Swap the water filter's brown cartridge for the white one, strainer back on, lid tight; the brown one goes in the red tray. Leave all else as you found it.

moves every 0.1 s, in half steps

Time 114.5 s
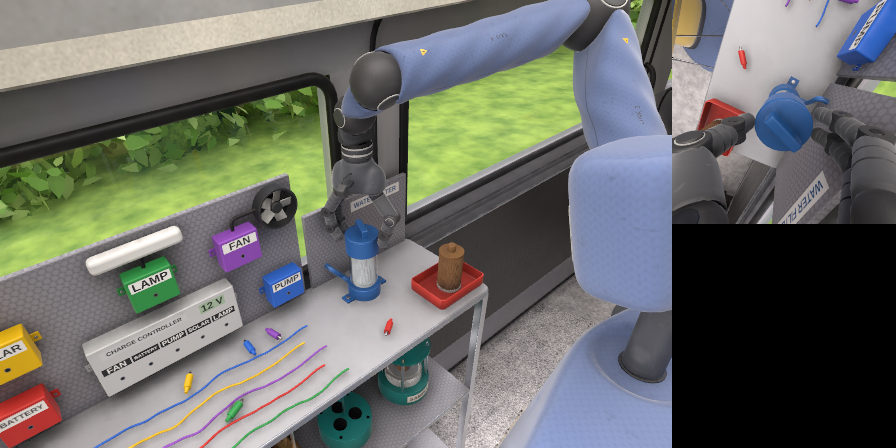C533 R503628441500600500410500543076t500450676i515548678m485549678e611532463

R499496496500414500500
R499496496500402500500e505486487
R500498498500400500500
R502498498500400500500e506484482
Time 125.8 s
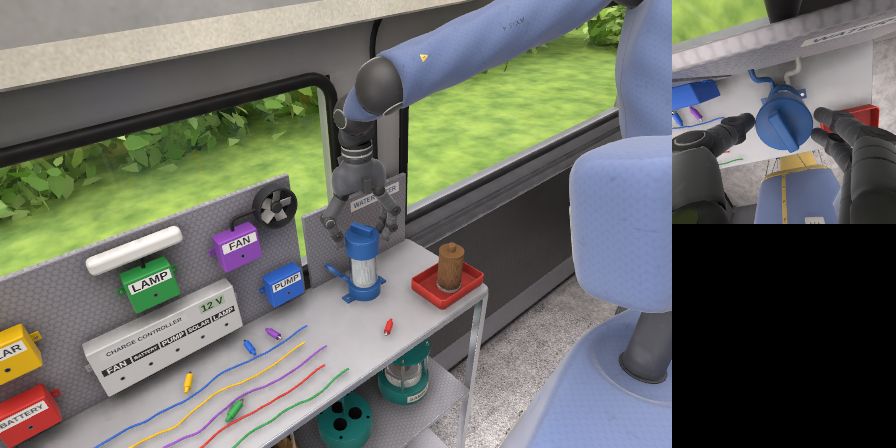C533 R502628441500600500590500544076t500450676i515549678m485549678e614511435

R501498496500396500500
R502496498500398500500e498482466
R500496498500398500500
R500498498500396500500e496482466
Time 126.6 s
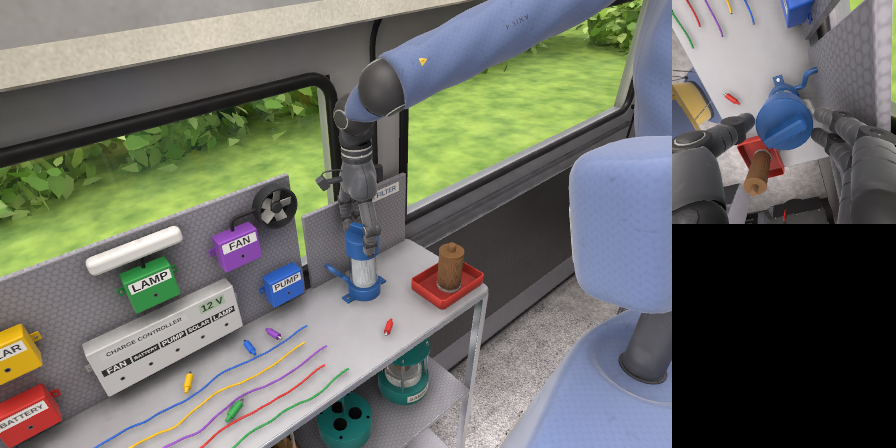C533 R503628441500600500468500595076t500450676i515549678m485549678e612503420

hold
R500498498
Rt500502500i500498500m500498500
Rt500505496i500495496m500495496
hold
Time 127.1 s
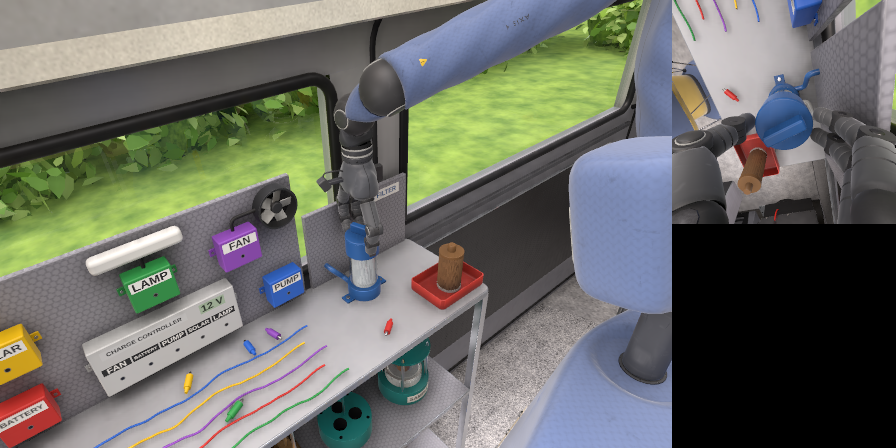C533 R503628441500600500465500594072t500452676i515546677m485546677e612503419

Rt500506493i500495493m500494493
Rt500502500i500498497m500497497
Rt500512499i500492500m500492500
Rt500523497i500485500m500485500
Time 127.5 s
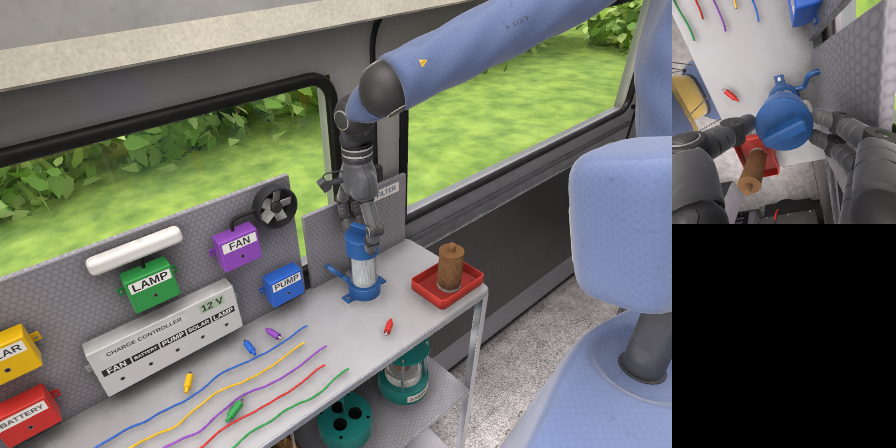C533 R503628441500600500465500594067t500454673i515543673m485543673e612503419

Rt500529493i500480498m500479498
Ri500480497
R500496498500528500500t500528492i500480495m500480495e509524555
R497498497500568500500e516558622
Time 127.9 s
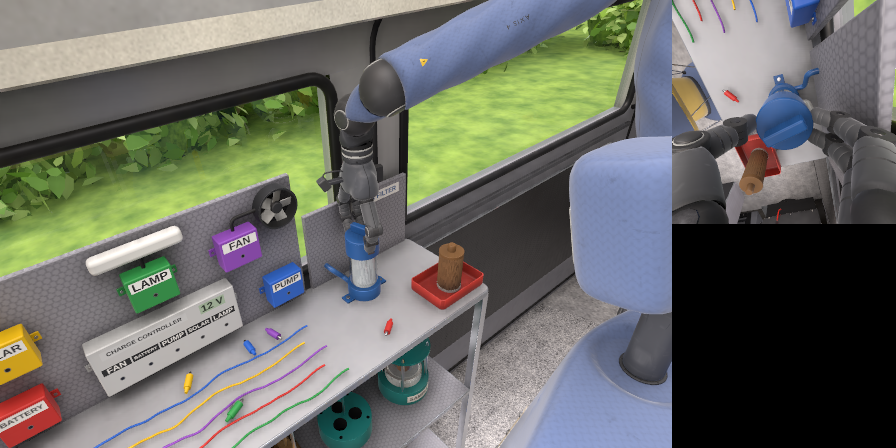C533 R503628440500600501472499596064t500456673i515542674m485543675e613505423

R500498498498594500500m500479495e511566627
R500498498500600500500
R499498496500602498500
R499496496500602500500
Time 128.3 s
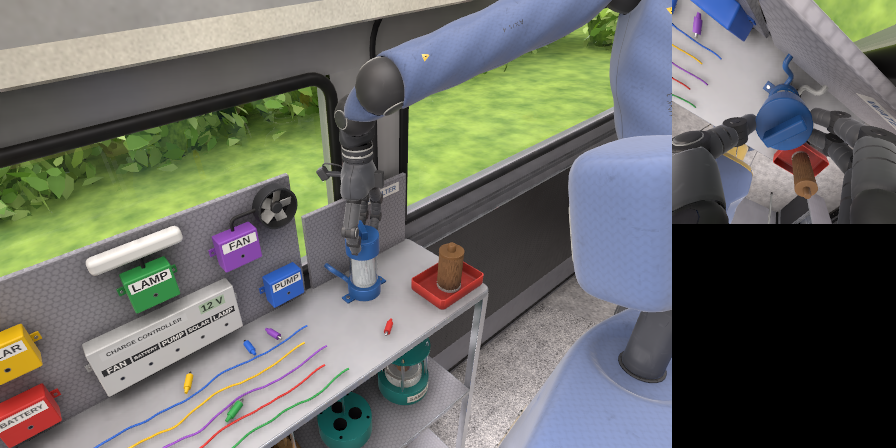C533 R503628441500600500541500591064t500455673i515542674m485542674e614515442

R499496496500600500500e499522531
R499498496500600500500
R499498496500600498500e496518526
R499498496500600500500
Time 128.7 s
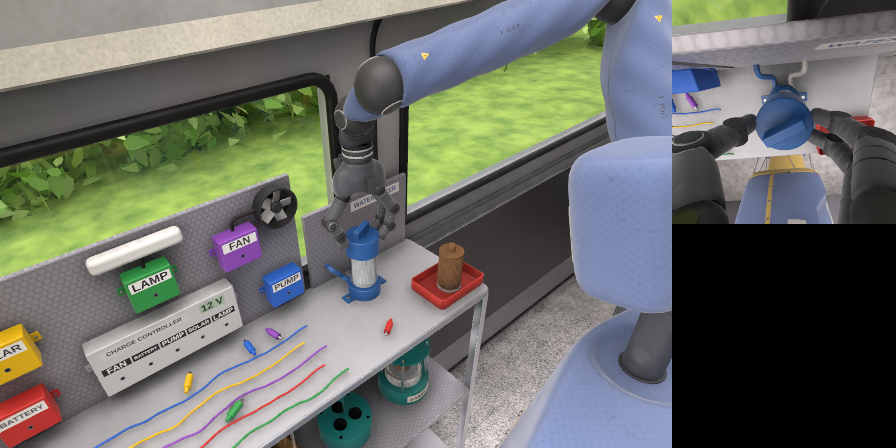C533 R503628441500600500592500540064t500455673i515542674m485542674e614519448

R499498496500600500500
R502496498500600500500e498520527
R501498496500598500500
R499498496502598500500
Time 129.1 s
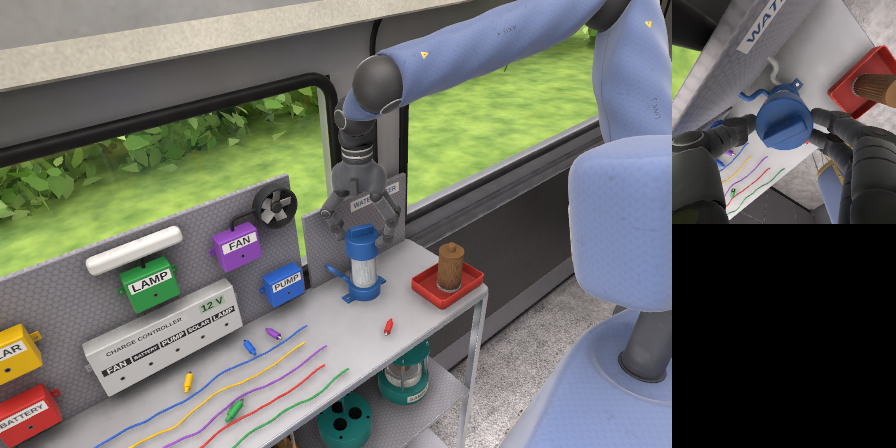C533 R502629441499600500595500468064t500455673i515542674m485542674e613523453

R501498496500598498500e495518522
R499498496500596500500e497506505
R499498496502590500500
R501498496502590500500e497512513
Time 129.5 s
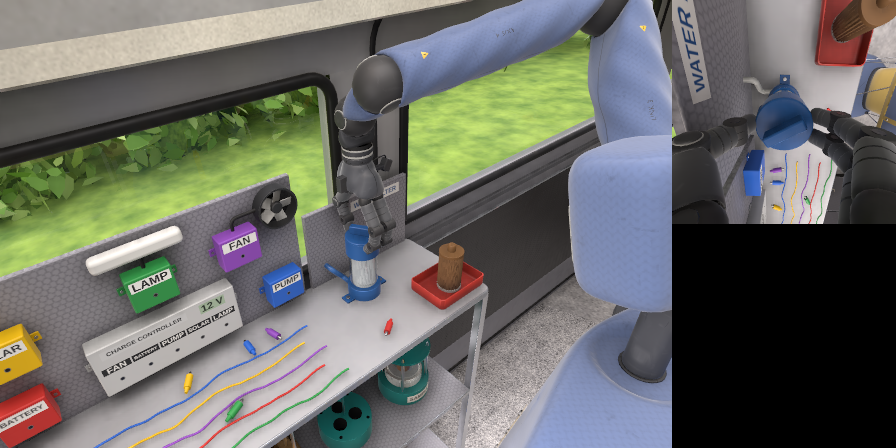C533 R503629441500600500552501415064t500455673i515542674m485542674e613525455

R499498496500596500500
R499498496500600500500e497518521
R499498496500600500500
R499498494500600500500e494518520
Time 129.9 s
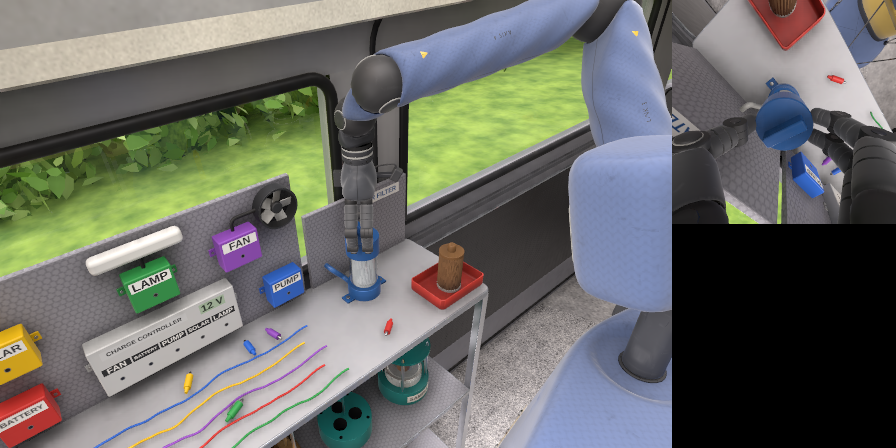C533 R503629441500600500483500401064t500455673i515542674m485542674e612528459

R499498496500600500500
R499498494500598498500e494518518
R499498496500598498500
R499498494500588500500
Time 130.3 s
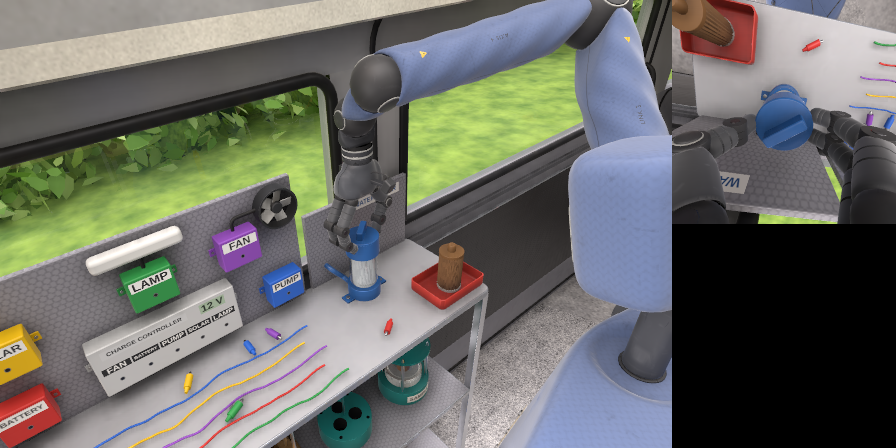C533 R503629441500600500422500437064t500455673i515541674m485542674e611532463

R499498494502552500500
R498496498502522500500
R496496499
Rt500529491i500483496e502498500
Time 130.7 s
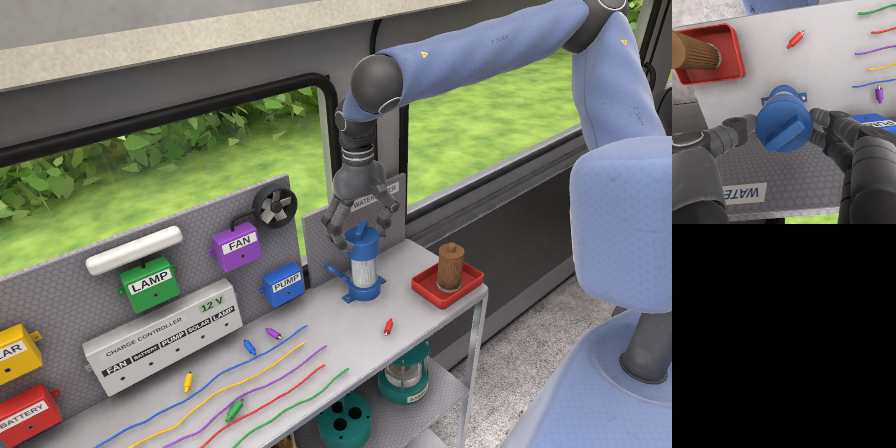C533 R503629440500600500411500455064t500455673i515540673m485542674e611533464

R496496501500506500500
hold
R496496501500516500500e503494493
R496496501500548500500e510468465
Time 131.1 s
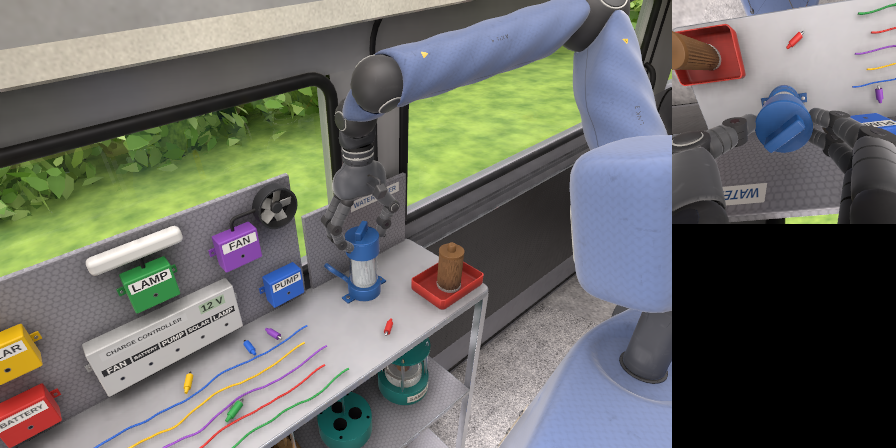C533 R503629440500600500410500457064t500455673i515540673m485542674e611532463

R496496501500568500500e511464460
R498496500502550500500
R498494500502524500500
R498494498500512500500
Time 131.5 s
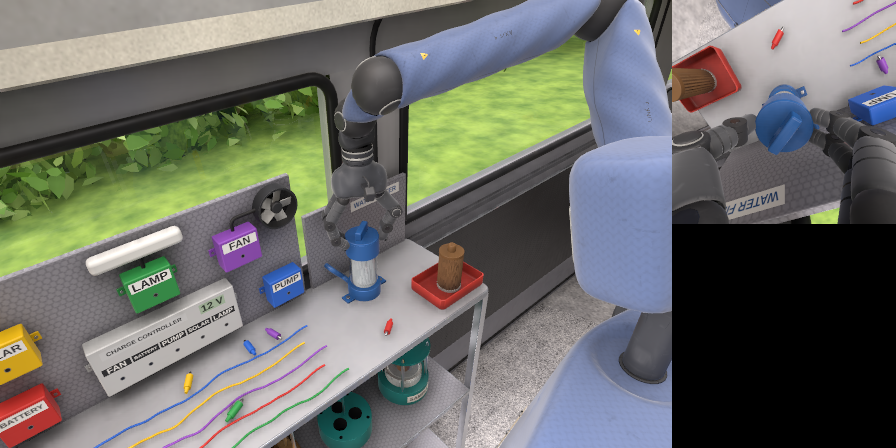C533 R503629440500600500401500483063t500455673i515541673m485542674e612527458

hold
Rt500519495i500489498m500486497
Rt500504500i500497500m500497500
Rt500499502i500501502m500501502
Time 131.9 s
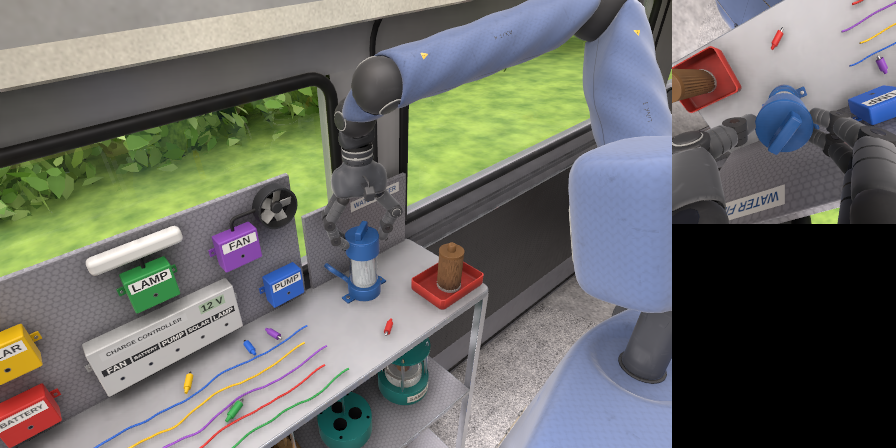C533 R503629440500600500401500483065t500454673i515541674m485543674e612527458

Rt500498503i500502504m500502504
Rt500498502i500503503m500503503
Rt500498501i500502502
R500500498t500499501m500502501
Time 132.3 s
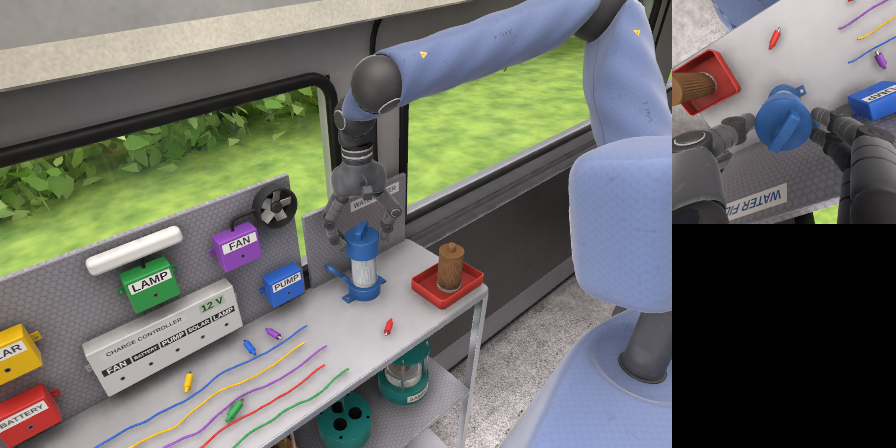C533 R503629441500600500401500487072t500451676i515545677m485546678e612527458

hold
Ri500502500
Ri500503500m500501499
Rt500499500m500501500
hold
Ri500502500m500501500
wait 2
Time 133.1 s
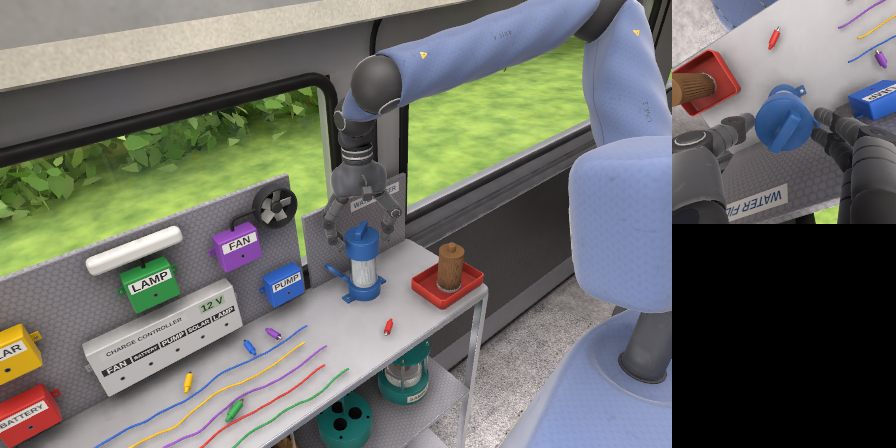C533 R503629441500600500401500487076t500450677i515549678m485548678e612527458

R499472496t500497500i500503500m500503500
R501446496
R507420486e520466463
R517412474e529458448
